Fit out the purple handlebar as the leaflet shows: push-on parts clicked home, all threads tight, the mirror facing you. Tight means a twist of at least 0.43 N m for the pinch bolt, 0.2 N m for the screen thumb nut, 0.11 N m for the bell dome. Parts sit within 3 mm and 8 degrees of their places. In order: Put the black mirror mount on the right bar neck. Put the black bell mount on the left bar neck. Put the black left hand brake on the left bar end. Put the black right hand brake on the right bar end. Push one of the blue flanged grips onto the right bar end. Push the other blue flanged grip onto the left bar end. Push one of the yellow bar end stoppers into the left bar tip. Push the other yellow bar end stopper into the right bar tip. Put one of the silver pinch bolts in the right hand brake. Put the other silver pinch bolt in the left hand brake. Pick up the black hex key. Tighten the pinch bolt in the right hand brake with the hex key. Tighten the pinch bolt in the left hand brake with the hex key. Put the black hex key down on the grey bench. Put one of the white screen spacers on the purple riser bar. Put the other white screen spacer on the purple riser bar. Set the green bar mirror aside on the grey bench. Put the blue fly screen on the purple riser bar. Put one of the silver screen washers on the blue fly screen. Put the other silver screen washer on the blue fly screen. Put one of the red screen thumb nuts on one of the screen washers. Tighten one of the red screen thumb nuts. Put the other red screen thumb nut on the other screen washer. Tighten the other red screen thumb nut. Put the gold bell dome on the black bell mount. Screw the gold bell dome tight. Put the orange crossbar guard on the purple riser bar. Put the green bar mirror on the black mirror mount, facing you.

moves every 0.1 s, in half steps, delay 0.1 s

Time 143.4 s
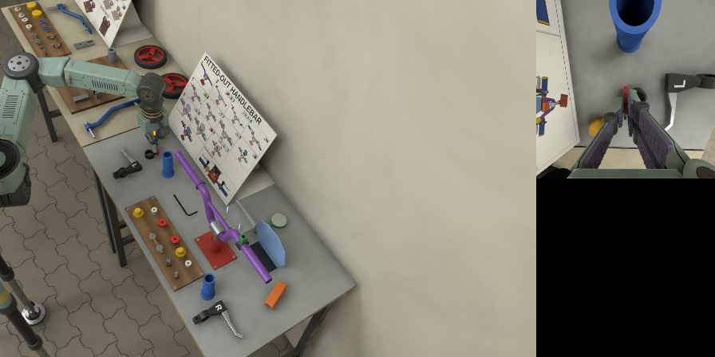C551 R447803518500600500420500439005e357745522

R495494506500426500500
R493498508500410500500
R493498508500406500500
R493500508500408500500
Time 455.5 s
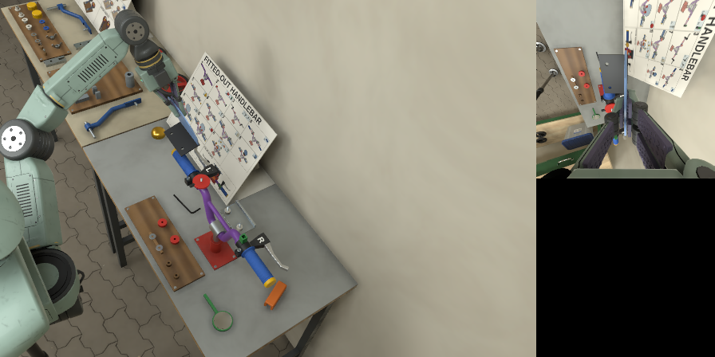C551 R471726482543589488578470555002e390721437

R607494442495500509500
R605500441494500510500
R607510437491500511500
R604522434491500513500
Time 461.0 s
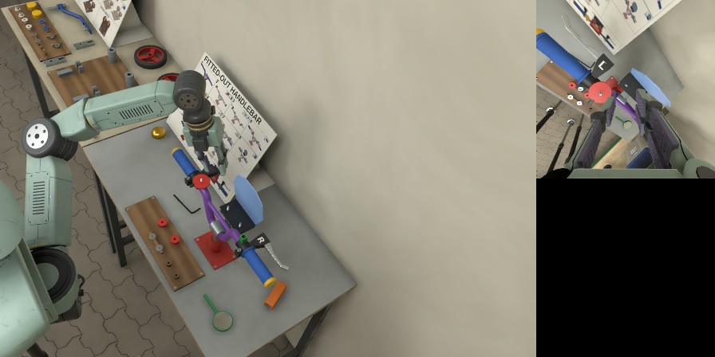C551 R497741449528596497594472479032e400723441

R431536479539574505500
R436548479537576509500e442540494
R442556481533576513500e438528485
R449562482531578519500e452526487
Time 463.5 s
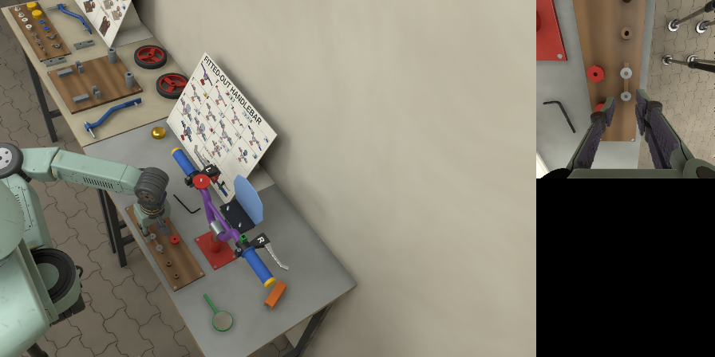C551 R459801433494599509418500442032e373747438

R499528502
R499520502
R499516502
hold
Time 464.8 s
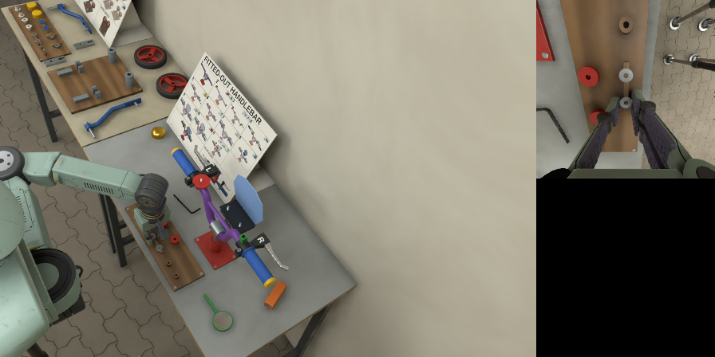C551 R458808434494599509418500443019e372751439

hold
hold
hold
R501470498
R508438497500502500500
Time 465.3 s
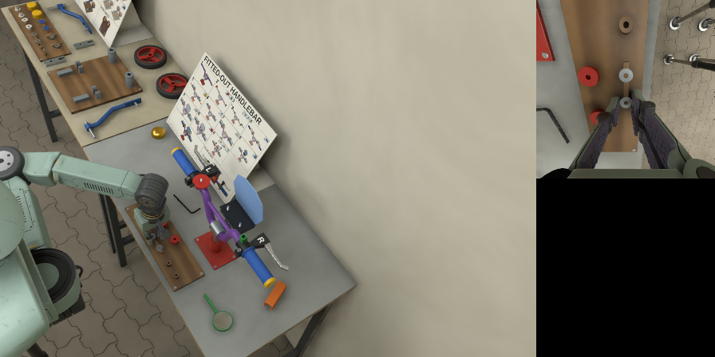C551 R458808434494599509418500443018e372751439

R524414491503518497500e521428494
R540404485505536497500e530420497
R551396481508548497500e541436504
R554400481510554495500
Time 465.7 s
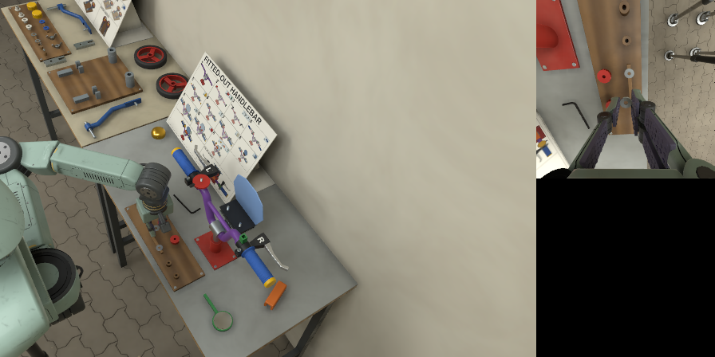C551 R461794433496599511413502451018e376738438

R560398483511562496500
R564404485510566501500
R573412490507568504500
R582420495506568505500
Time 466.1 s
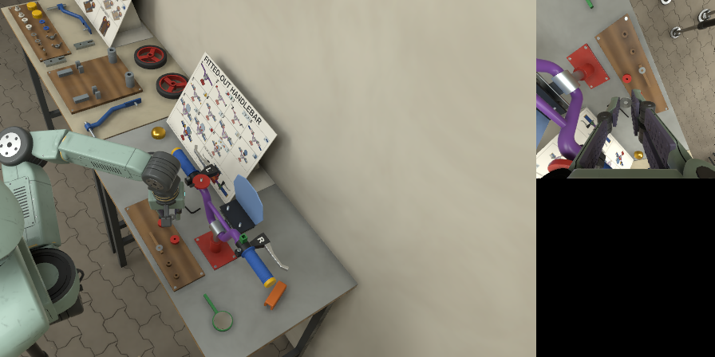C551 R475770429505598519400506496018e387730440

R592436504503568505500
R600456513502566507500
R604484533498566509500
R597510548495562509500e587520513
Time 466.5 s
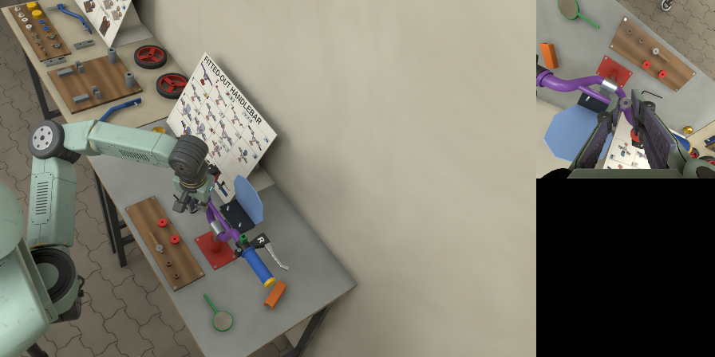C551 R494756429510598517410501544018e407727444

R569544561493556508500e544518507
R541566565493548505500e516528509
R520570550496534502500
R509558524500516500500
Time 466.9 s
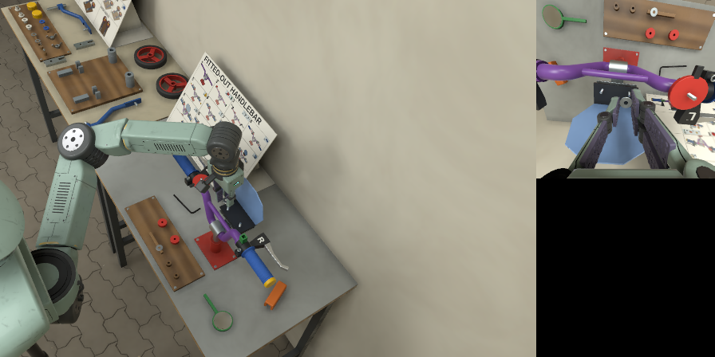C551 R509763440508599507436499577018e420731446

R502538507500508500500
R500522503
hold
hold
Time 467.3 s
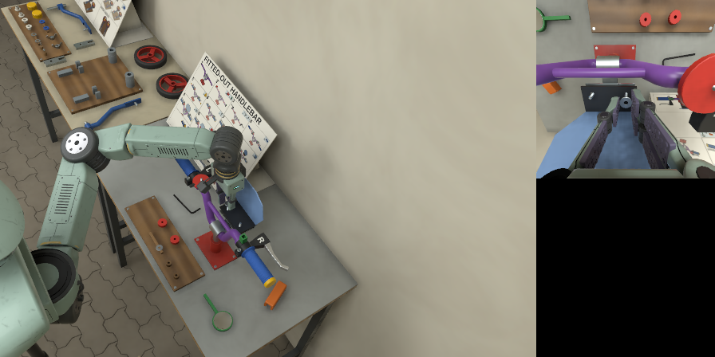C551 R511771443509599506443500582018e419736448

R500500500
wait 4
R500504500502500501500
R502508501504500501500
R503510500
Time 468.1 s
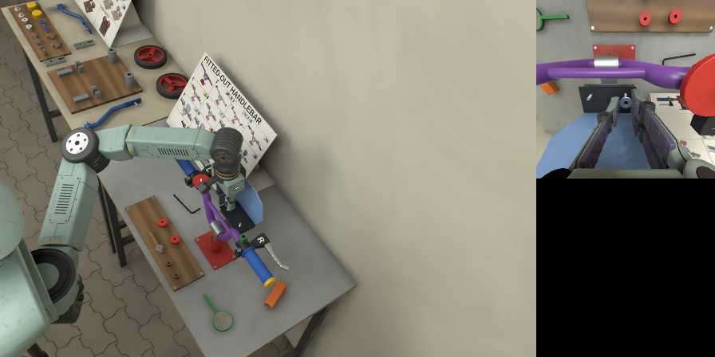C551 R511772444508599506443499582018e419737448

R501510498
R500510500
R499508502
R500506500
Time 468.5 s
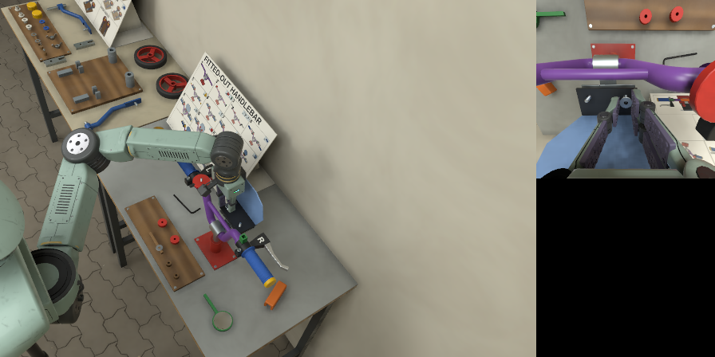C551 R511774444508599508443498582018e419737448

R500506500
R500506500
R500506500
R500504500
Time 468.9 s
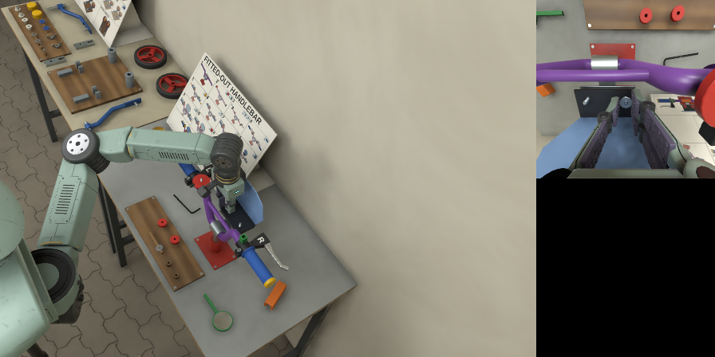C551 R511776444508599508443498582018e419738448

hold
hold
R500502500
R500504500
R500506500
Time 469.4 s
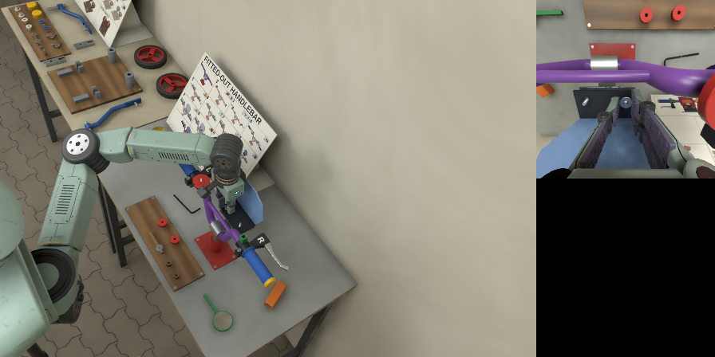C551 R511776444508599508443498582018e419738448

hold
R500502500
hold
hold
R500500500500500500510
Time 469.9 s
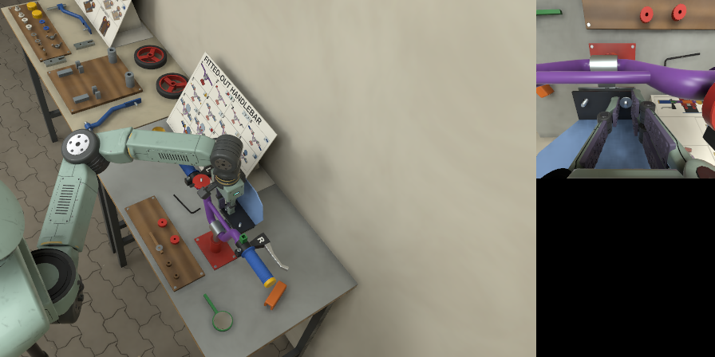C551 R511777444508599508443498582018e419739449

hold
hold
hold
hold
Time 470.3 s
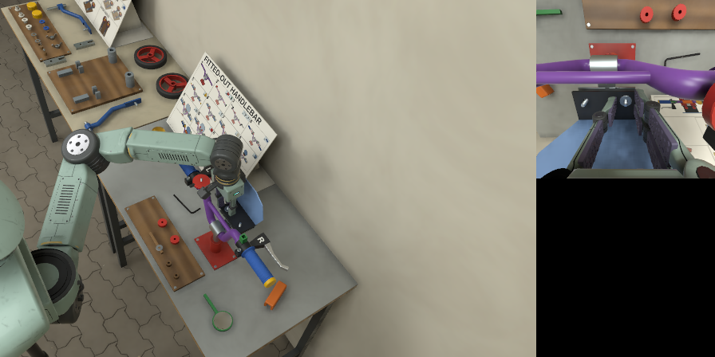C551 R511777444508599508443498582028e419739449

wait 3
R498474496500500500504
R498442490
R499416480500492500500
R495406472502482501500
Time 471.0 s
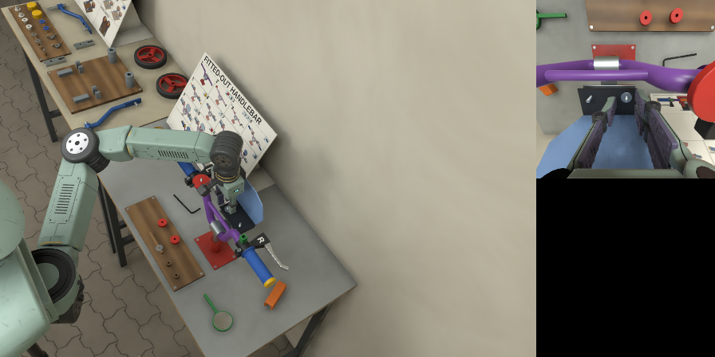C551 R511771443508599507443499582032e419736448

R470426458503464500500
R441458448506448500500
R422500450506438500500
R415530454504432498500
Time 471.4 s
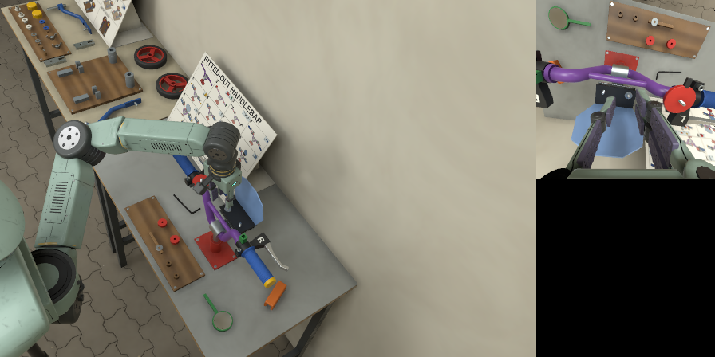C551 R505756435506599512425497566032e417725444

R415554463503428497500
R420562470500426497500
R426572478498426496500e430494483
R431578485495428496500e435504486
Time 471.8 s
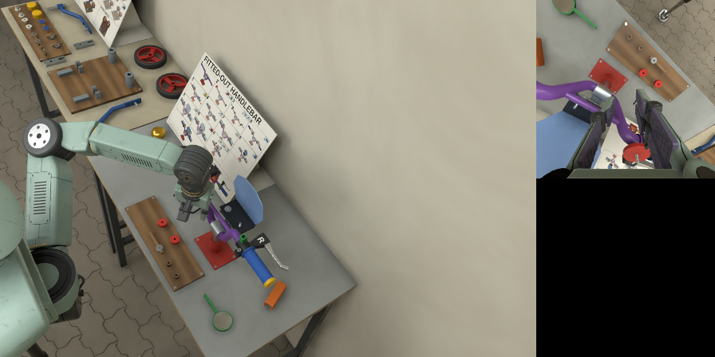C551 R487765426501599517402498521032e401722441

R436584491494430498500e446540503
R439588497494432498500e451552507
R443592501493436499500
R449582500493448499500
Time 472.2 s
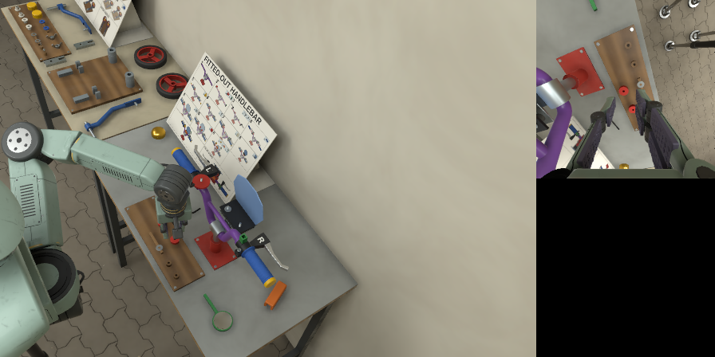C551 R473783424496599513405501469032e389728440

R463570500496466499500
R477552501498482499500
R490530502500492500500
R496518502
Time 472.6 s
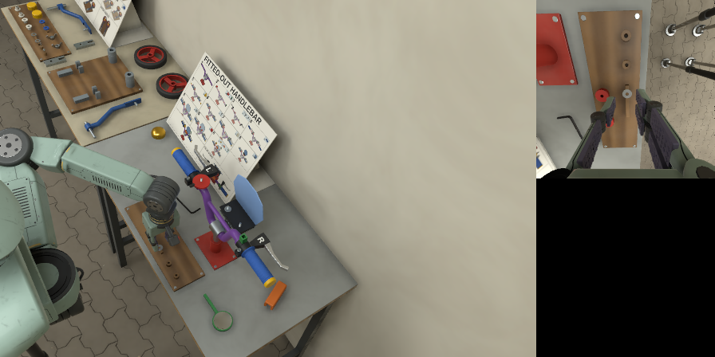C551 R465798424494599509417500444032e381733439

hold
hold
hold
hold
hold
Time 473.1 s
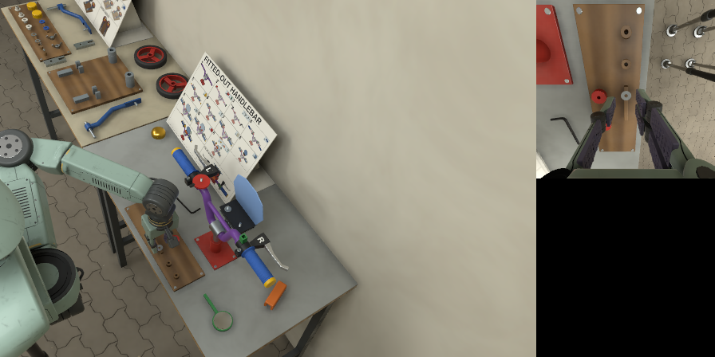C551 R465800425494599509418500443032e381734439

R497512500
R497524500
R499528502
R499526502
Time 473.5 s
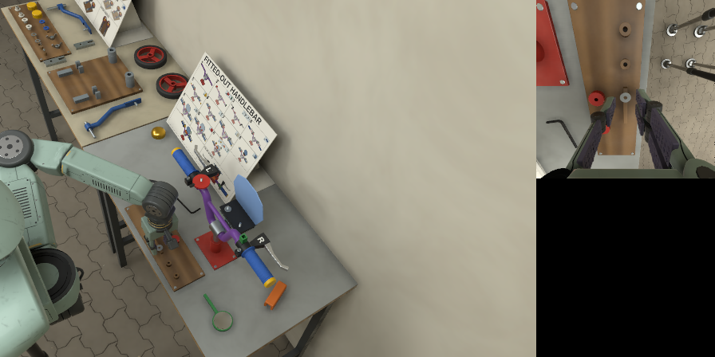C551 R465804425494599509418500443032e381735439

R497522500
R499514502500498500500
R499508502
hold
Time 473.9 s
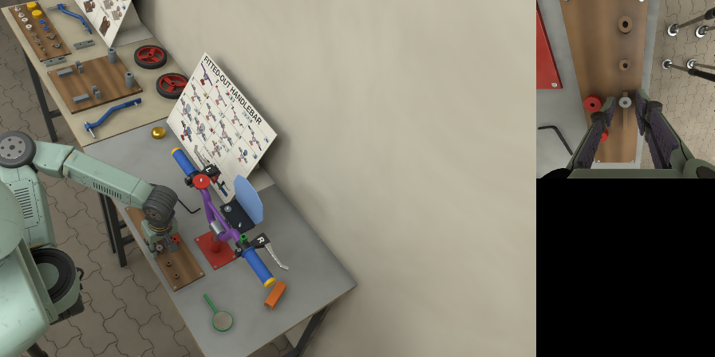C551 R464807425494599508418500443032e381737440

R500500500
hold
R500500500500500500468
hold
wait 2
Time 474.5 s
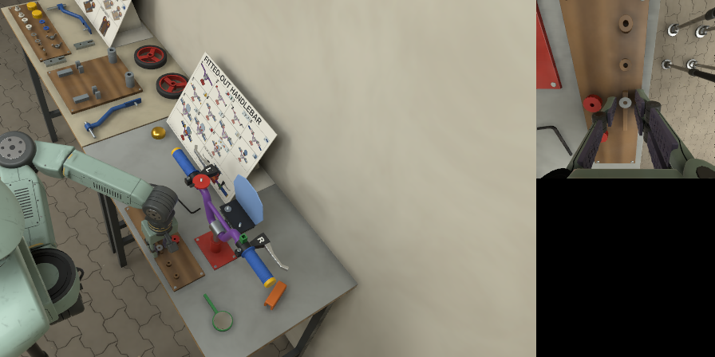C551 R464808425494599508418500442026e381737440

hold
hold
hold
hold
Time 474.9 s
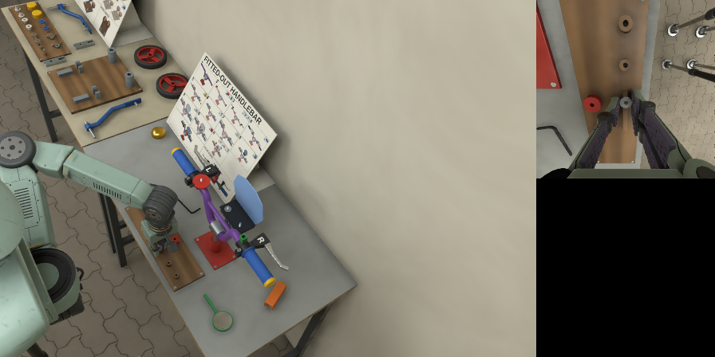C551 R464808425494599508418500442018e380737440

hold
hold
R503472500
R507442501500502500500
R520416502500506500500
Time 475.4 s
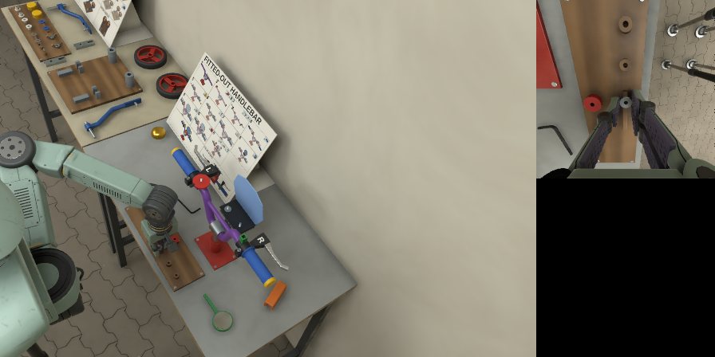C551 R464807425494599508418499442018e380736440

R537404503500512500500
R549400505499530502500
R553404507499550502500
R557412508499564502500
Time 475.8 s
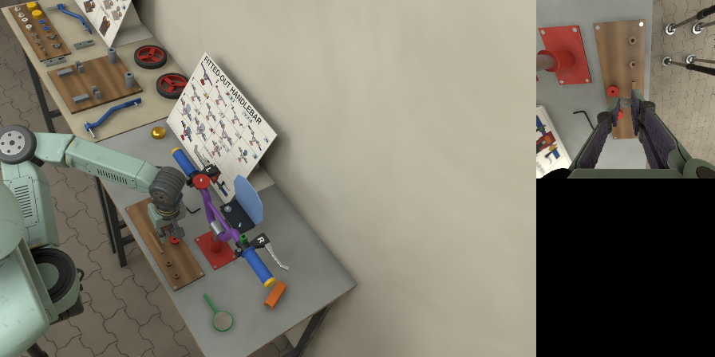C551 R471786426495599509412500452018e386729440

R566416510499572502500
R573426511500574500500
R577434515500574500500
R585442516500576500500
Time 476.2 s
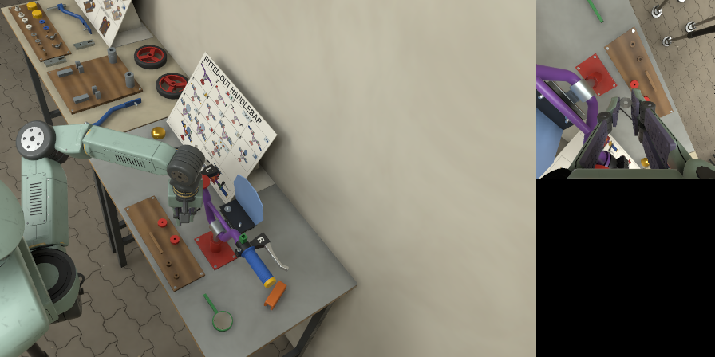C551 R484768428499600510400499499018e399727443

R589456517500574500500
R596472515501572498500
R598492509501570498500
R591526500503564497500
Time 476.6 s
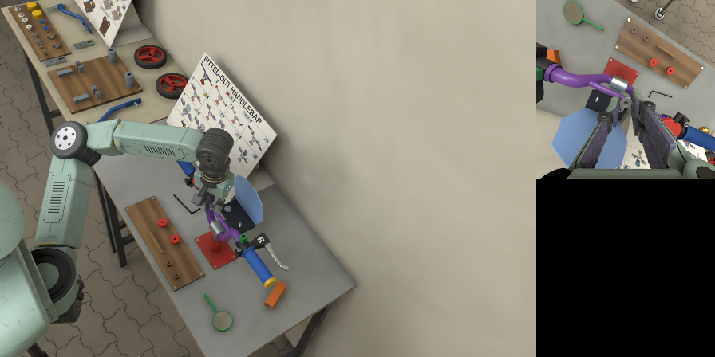C551 R503758431504600508414499552018e418728445

R580554493501558496500e551522502
R551562494500538497500e520504499
R521552497501518498500
R506534500
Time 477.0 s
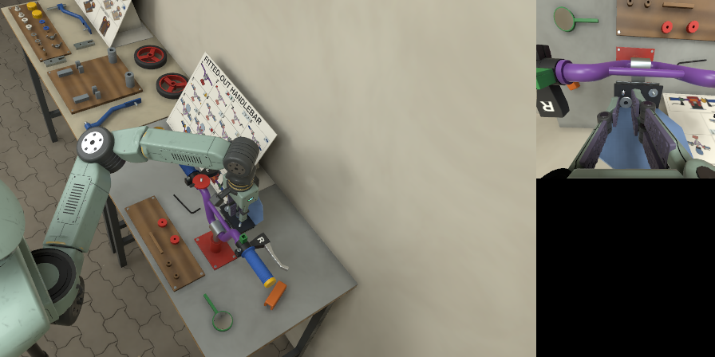C551 R519767431507600506440499580018e430731445

R502520501
R500508500
hold
hold
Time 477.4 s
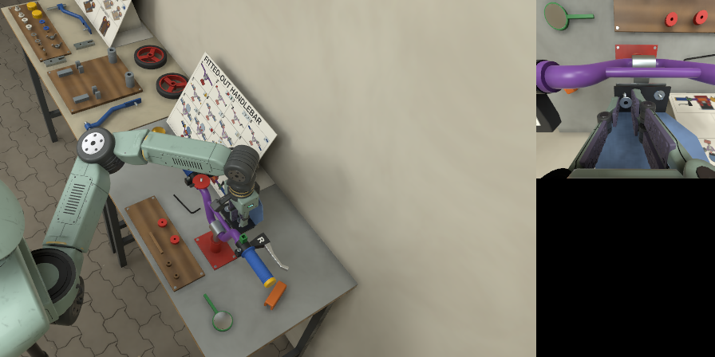C551 R520772431508599507442499582018e429733446

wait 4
R503504500498502499500
R503508500
R501512498
R500514500
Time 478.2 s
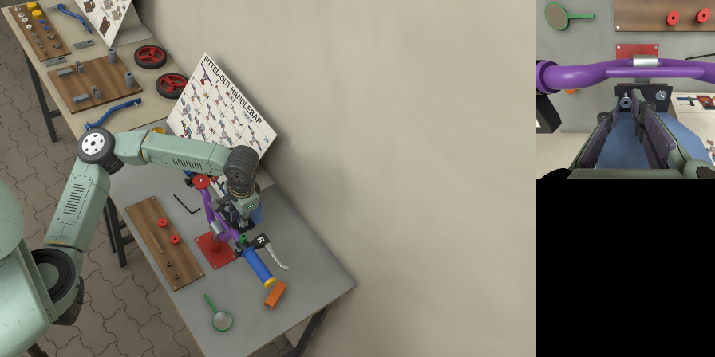C551 R520772431509599506443500582018e429734446

R500510500
R500506500
R500506500
R500506500
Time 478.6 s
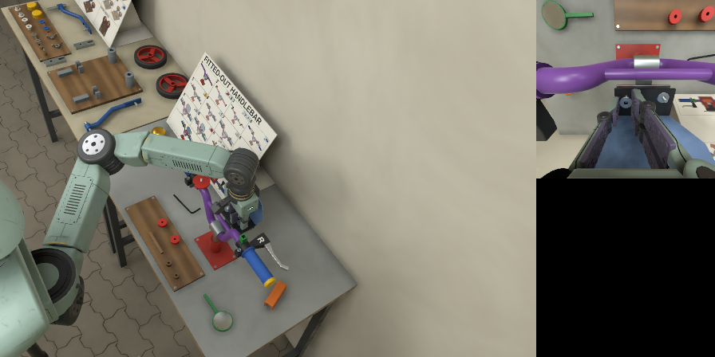C551 R520775430509599506443500582018e429735447

R500506500
R500506500
hold
R500502500
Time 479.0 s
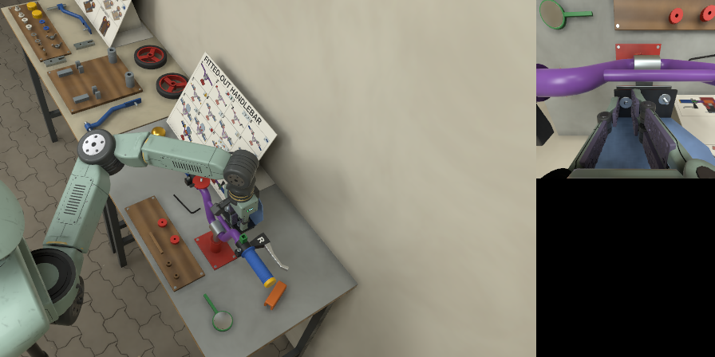C551 R520776430509599506443500582018e429736447

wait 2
R500502500
R500504500
R500506500
R500506500
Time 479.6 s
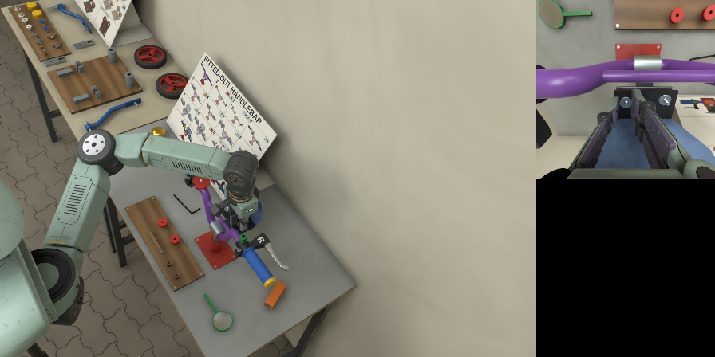C551 R520776431509599506443500582018e429736447

hold
hold
R500500500500500500510
hold
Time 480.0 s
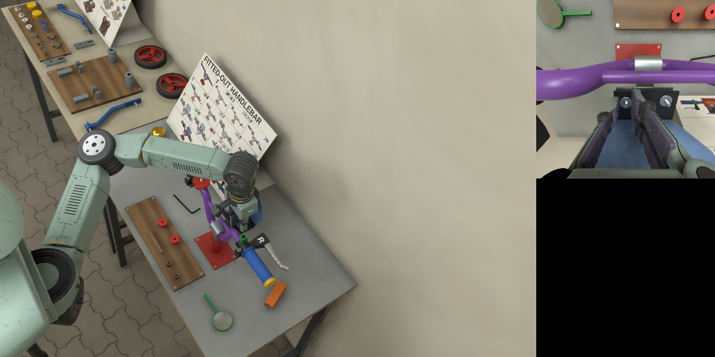C551 R520777430509599506443500582018e429736447

hold
hold
hold
hold
R496474502500500500512
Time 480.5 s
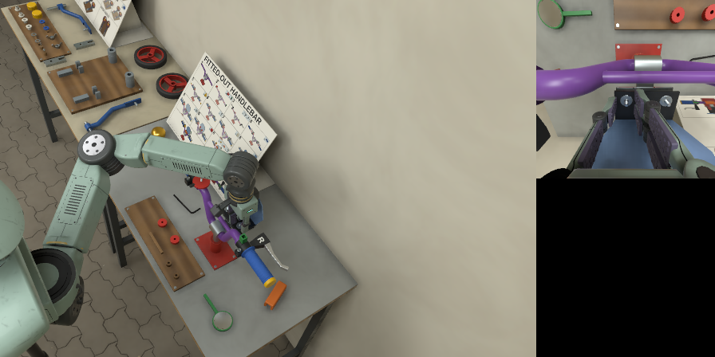C551 R520777430509599506443500582028e429736447

R490442502498496499500
R482416505498478496500
R472410510498458493500
R454422510496438489500
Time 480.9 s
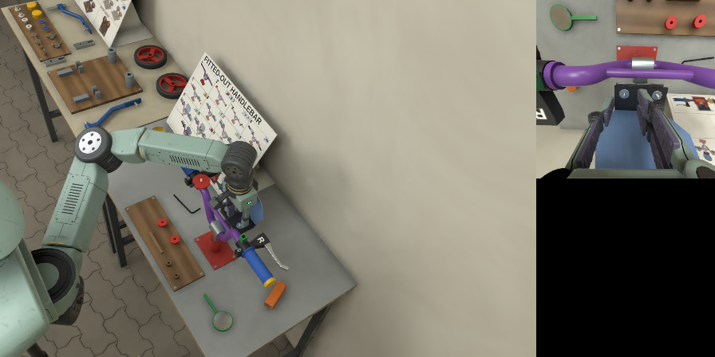C551 R518767431510599506438502578040e427731446

R435444504493426486500
R425468501491420486500
R421480499489416485500
R422492498488416487500
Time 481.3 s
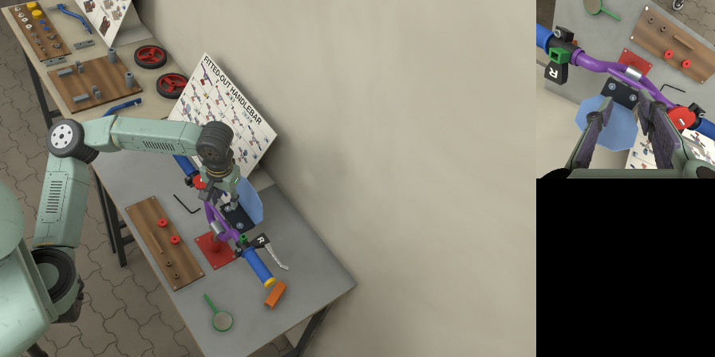C551 R505754432515598508408511537040e412724443

R420498497485414487500e400482471
R426504496484416488500e415508481
R428510498481414488500e423522485
R431520503480412490500e421518478
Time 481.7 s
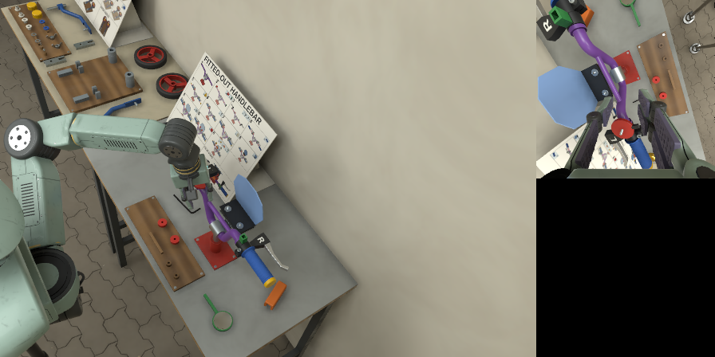C551 R489753431520597510406522475040e392722438

R432528507478412491500e418504465
R438536510478416494500
R446544513477416496500e442520475
R457554518477414496500e457534489
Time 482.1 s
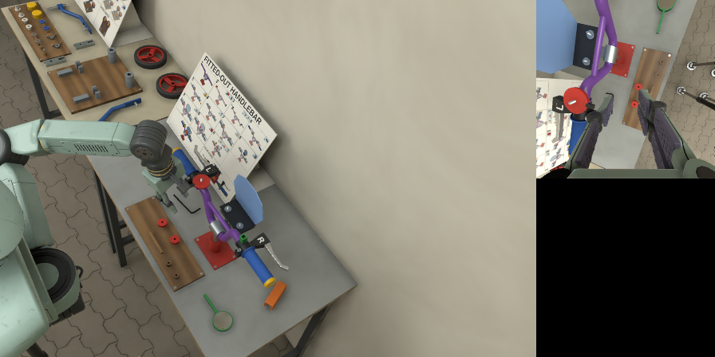C551 R476757432521597509436521426040e375724432

R466560523477414499500
R473564524477416501500
R479570527476414503500e484500488
R483572528478416504500e496524507
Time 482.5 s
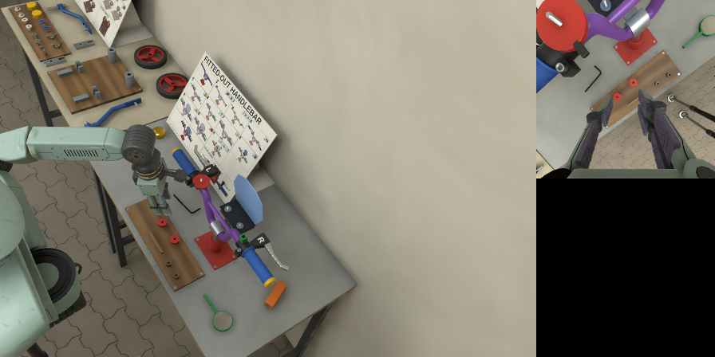C551 R467771437518598505502504400040e367728429

R486576531479418506500e502526513
R488580532481420510500e505512510
R489578530484426510500
R491566522489444506500
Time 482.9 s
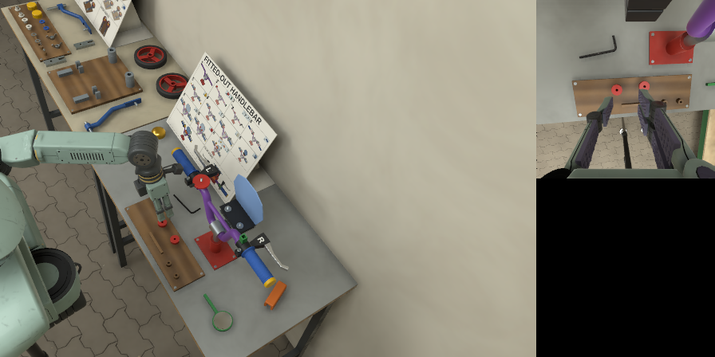C551 R464787444513599498559491420040e367732430

R495550512495468503500
R499532504497484503500
R500516503499492502500
R502506501500496500500
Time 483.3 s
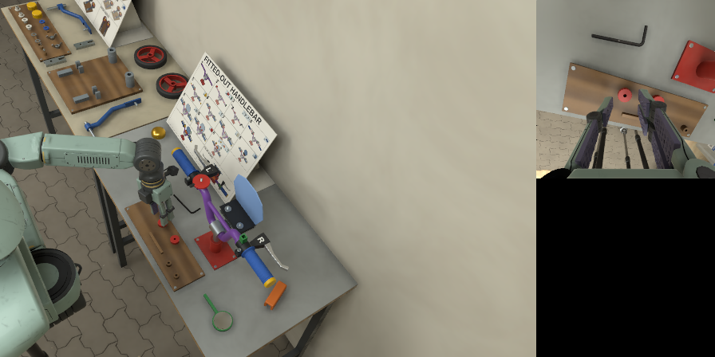C551 R463799447510599495580489441040e368733432

hold
hold
hold
hold
R500510500
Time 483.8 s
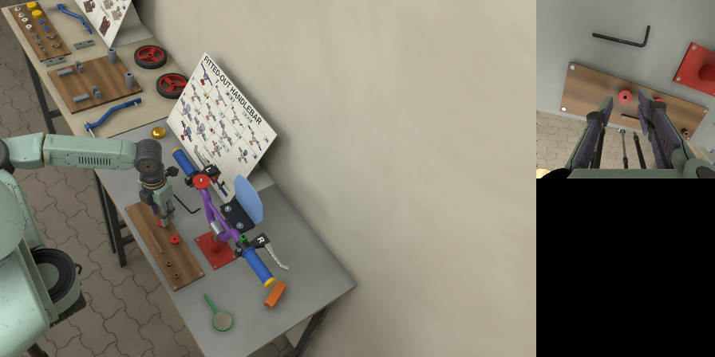C551 R463800447510599495581489442040e368733432

R501522498
R501528496
R500526497
R501520498
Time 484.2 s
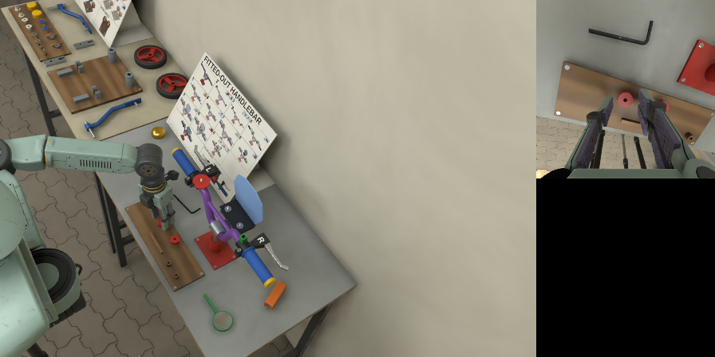C551 R463804446510599495581489442040e368735432

R501516498500498500500
hold
hold
hold
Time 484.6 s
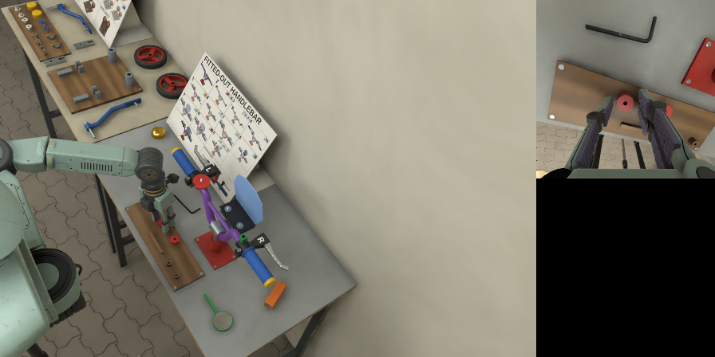C551 R463807446510599495581489443040e369736433

R500500500500500500460
hold
hold
hold
hold
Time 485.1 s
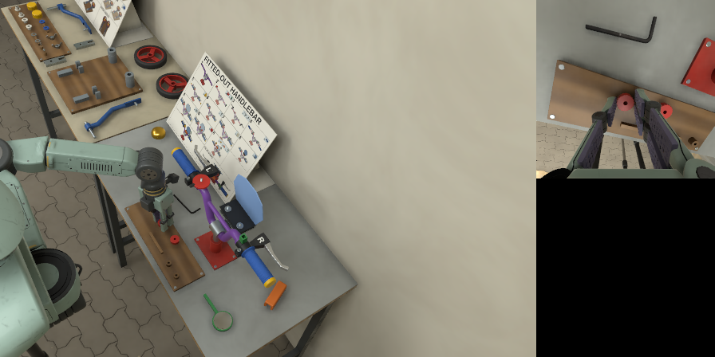C551 R463807446510599495581489443029e369736433

hold
hold
hold
hold
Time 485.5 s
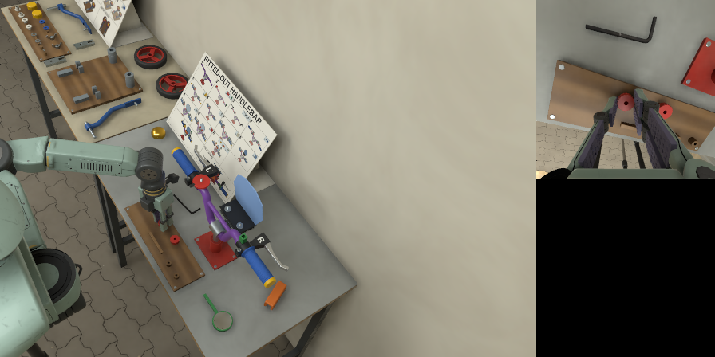C551 R463807446510599495581489443025e369736433

hold
R501472498500498500500
R502442494499494502500
R507420474493484505500e510476498
R511410454488474508500e517482505
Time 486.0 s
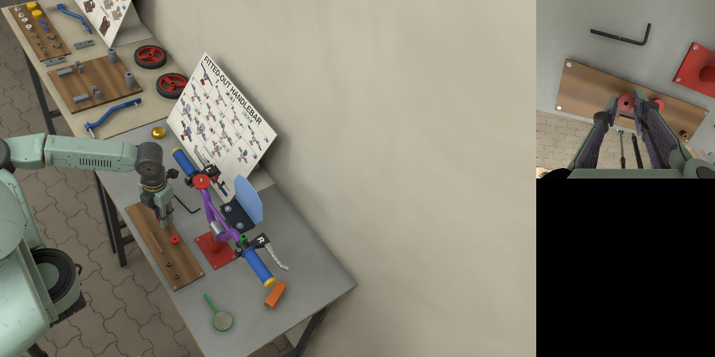C551 R463799445509599495583489446025e369733432

R516404442487468512500e532482512
R522402442487464512500e541478514
R538404448488460514500e557478523
R557410460491458513500e575466524
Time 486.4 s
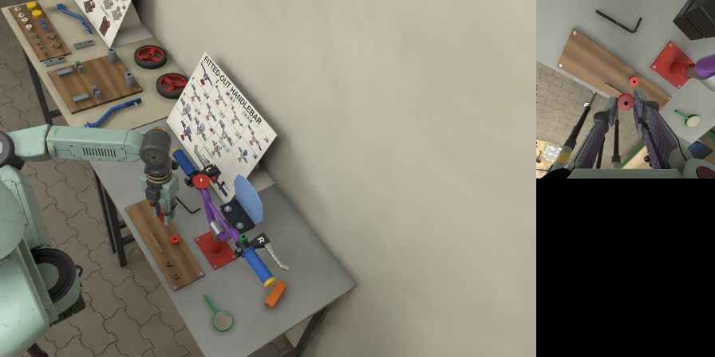C551 R467778434504599488595492469025e374729433

R578426478496458510500e592470528
R593436494502456507500e604480530
R603452510507456504500e605482523
R608462520510458501500e606486516
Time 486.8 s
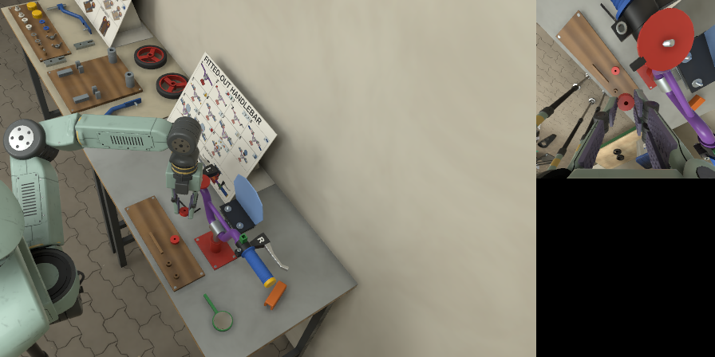C551 R484763430501599488600499500025e393723439

R609472527514460496500e600490511
R607484536517460493500e591500508
R582514546518464492500e564518512
R551544551515470492500e529526512
